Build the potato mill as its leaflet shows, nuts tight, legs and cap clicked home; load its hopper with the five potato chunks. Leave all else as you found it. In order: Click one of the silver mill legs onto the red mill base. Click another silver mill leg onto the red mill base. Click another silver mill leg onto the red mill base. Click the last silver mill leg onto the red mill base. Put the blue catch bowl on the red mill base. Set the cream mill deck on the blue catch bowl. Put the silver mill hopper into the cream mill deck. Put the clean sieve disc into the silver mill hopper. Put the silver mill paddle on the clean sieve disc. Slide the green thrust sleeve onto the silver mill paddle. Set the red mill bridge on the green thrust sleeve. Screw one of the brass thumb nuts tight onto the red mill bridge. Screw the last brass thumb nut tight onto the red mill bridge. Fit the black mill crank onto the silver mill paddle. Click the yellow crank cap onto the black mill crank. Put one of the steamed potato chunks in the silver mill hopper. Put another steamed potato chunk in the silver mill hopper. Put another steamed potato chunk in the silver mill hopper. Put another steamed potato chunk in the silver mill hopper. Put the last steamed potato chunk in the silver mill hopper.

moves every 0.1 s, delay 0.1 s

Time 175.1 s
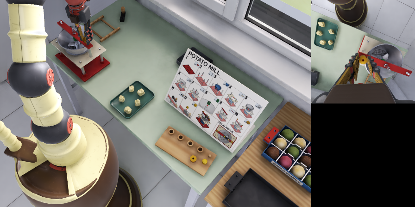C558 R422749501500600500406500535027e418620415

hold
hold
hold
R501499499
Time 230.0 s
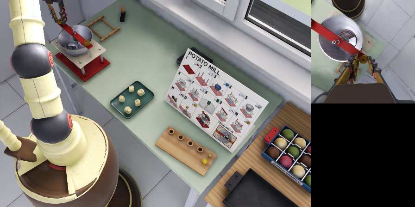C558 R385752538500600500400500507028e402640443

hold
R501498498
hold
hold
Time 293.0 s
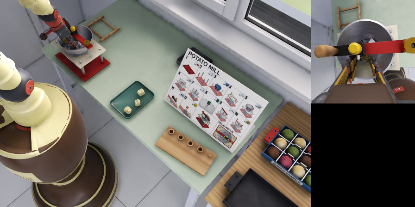C558 R397768513505595530568519429039e380616433

R499463488
R499455485500500500508
R503452485
R510457487498500500500
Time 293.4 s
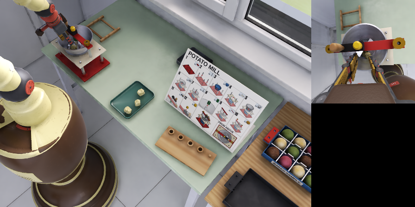C558 R396754509506595531568519429039e376611415

R520465487497500500500
R529474485496500501500
R540486480496500501500
R548496476495499501500
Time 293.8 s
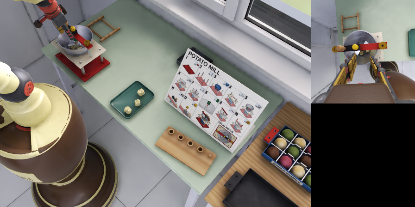C558 R404741503505596528568517429047e373610407

R555503473494499500500
R559506471494500500500
R560511470493500500500
R559516470494500500500
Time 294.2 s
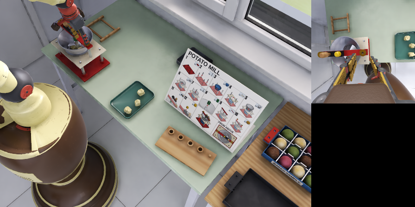C558 R426743492503598521569514429047e377610413

R555527472494499500500
R551536474494499499500
R548542475494499499500
R547543476495500499500
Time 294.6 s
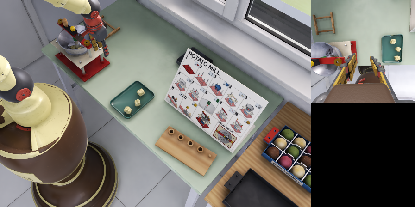C558 R447754482501599514570509429047e393614425

R546543475495500499500
R545544475495500499500
R545544476495499499500
R545543476495499499500
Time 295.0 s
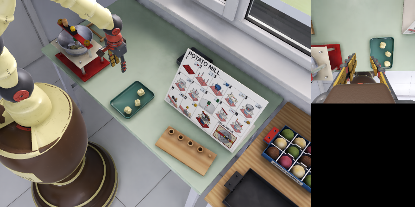C558 R466772473500600508570506429047e413623433

R542539478495499499500
R536535481496500499500
R526526485497500498500
R518518489498500498500
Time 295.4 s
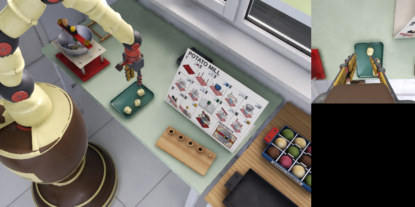C558 R482787464499600502571502429047e429633436

R509508494
R503502497499500499500
R499499499
hold
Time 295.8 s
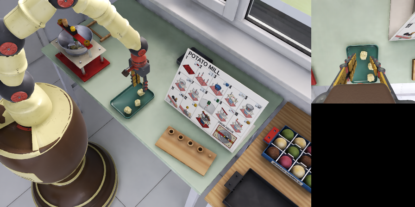C558 R485791462500600500571500429047e432635437

hold
hold
hold
R498498500
R497498500
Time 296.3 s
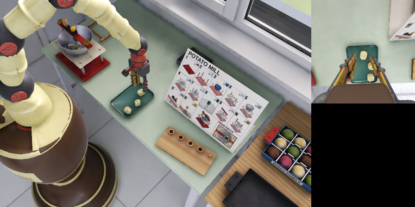C558 R485791463500600500571500429047e432635437

hold
hold
hold
R500509499500500500503
R500519499
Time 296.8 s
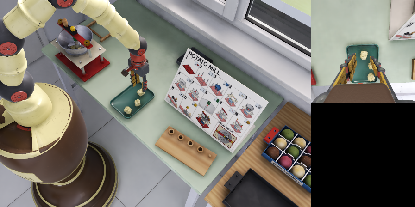C558 R485792463500600500571500429047e432636437

R499526498
R500522499
R499513499500500499503
R498504499500500499496
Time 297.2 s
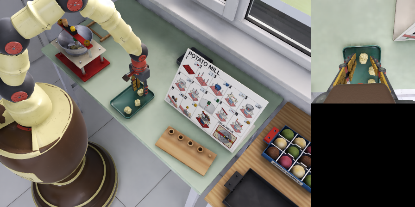C558 R485801462500600500571500429050e437642439

hold
R499498499501500500476
hold
hold
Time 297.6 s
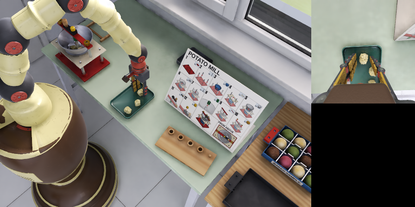C558 R485801462500600500571500429039e438642439

hold
hold
hold
hold
R499498500500500500495
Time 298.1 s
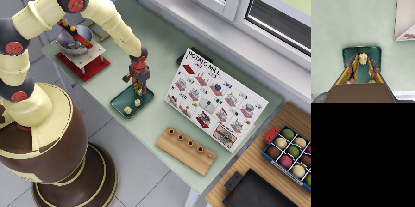C558 R485801462500600500571500429029e437642439

hold
hold
R499498499
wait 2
R499488500
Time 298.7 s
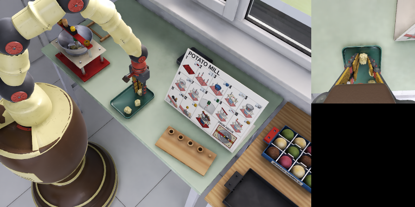C558 R485801462500600500571500429029e437642439

R497477501
R492465507499500500500
R482462513499500502500
R472458524499500503500
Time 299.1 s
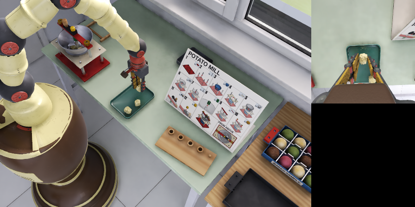C558 R482790465500600500571500429029e430634438

R464458532499500504500
R459457537498499504500
R458457538498499505500
R457456537499499505500
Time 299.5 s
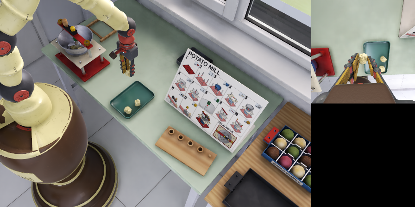C558 R467773479496600497571501430029e415625440

R457456537499500505500
R457456537499500505500
R457456538499500505500
R457457539499499506500
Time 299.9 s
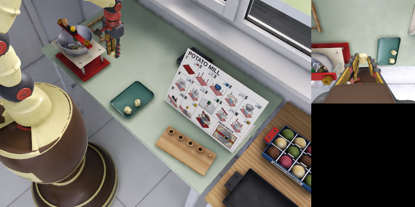C558 R451756494491599495571503430029e403619440

R456461539499499506500
R457472538499500505500
R459484536499500505500
R461495534499500505500
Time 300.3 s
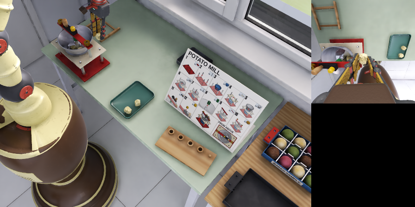C558 R434745509486599493572505430029e397617443

R463502533499500505500
R463508533499500504500
R463513533499500504500
R469514527
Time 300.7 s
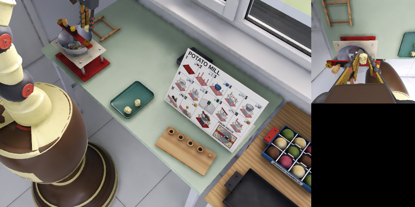C558 R419748523481598490572507431029e395620452

R479512519500500503500
R489506508
hold
hold
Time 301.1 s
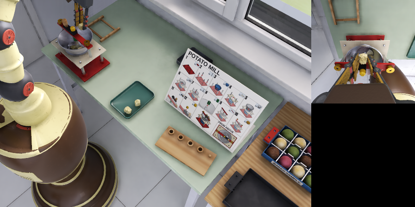C558 R414751528478597490571509431029e395622457

hold
hold
hold
hold
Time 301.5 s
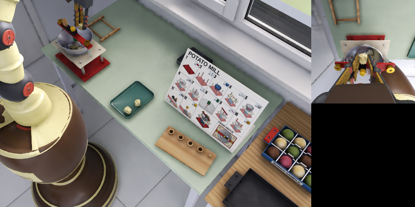C558 R414751528478597490571509431029e395622457

R502499499
hold
hold
hold
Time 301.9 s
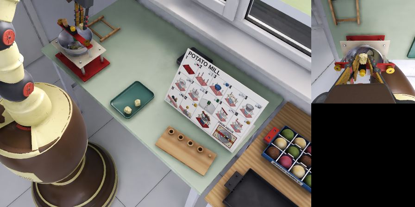C558 R414751528478597490571509431029e395623457

R498506498
R496515496
R494526495
R494532495
R494532495
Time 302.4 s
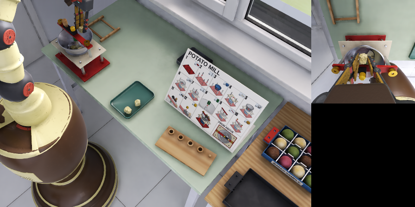C558 R412759528478597490571509431029e396626461

R495527495
R495520496
R496515496
R498508497
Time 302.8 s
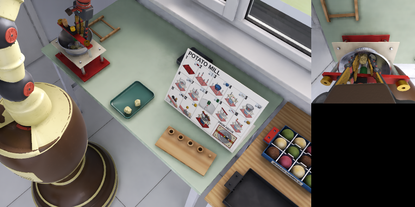C558 R410770526478597490571509431029e397629465

hold
hold
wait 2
R500499499500500500515
R500499499500500500509
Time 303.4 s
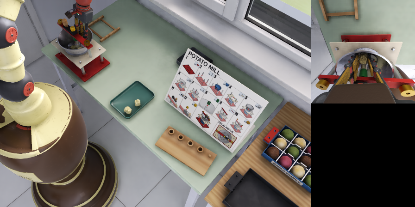C558 R410772526478597490571509431029e397629465

hold
hold
hold
hold
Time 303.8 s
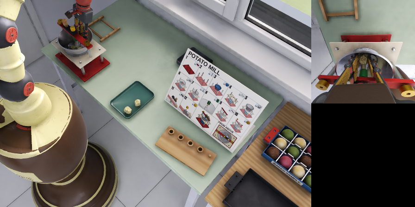C558 R410772526478597490571509431033e397629465

hold
hold
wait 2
R503488500
R506476502
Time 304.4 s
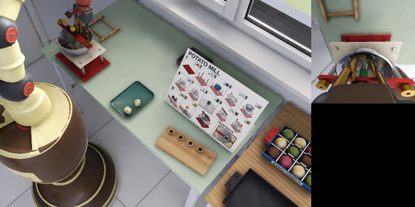C558 R410772526478597490571509431038e397629465

R509459504
R511450502500500500512
R513446499
R513451492
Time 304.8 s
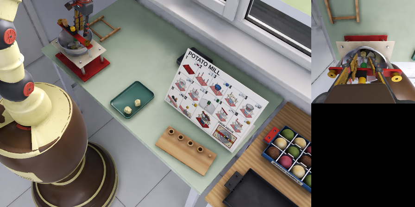C558 R413755527478597491571509430038e395622457

R514459483500500499500
R517468473501500498500
R522483462501500498500
R528495455501500497500
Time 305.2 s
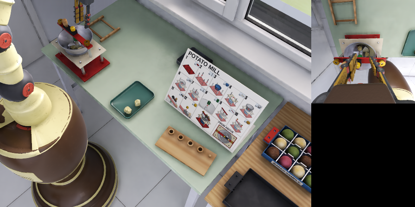C558 R419740520480598492571509431050e393616444

R533505447501500496500
R536508443501500496500
R536512440501500496500
R535518442501500496500
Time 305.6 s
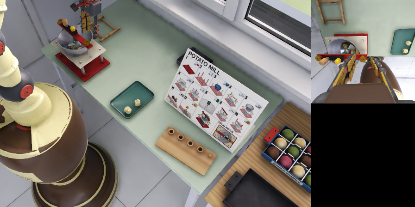C558 R432743499484599494571508430050e393613433

R533527445501500495500
R532535448500501495500
R530540450500501495500
R530541451500500495500
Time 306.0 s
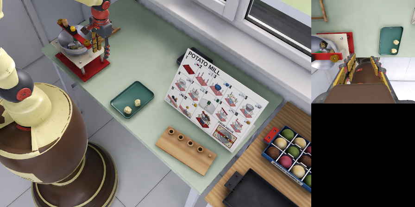C558 R444752480488599497571506430050e395614429

R529542451501500495500
R529541451501500495500
R529542450501500496500
R529541451500500496500
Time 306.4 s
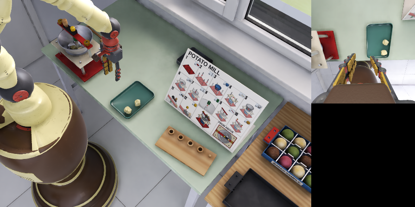C558 R456769460493600499571504430050e405619427

R527539455500500495500
R523534460500500495500
R517526469500500496500
R512517478500500497500
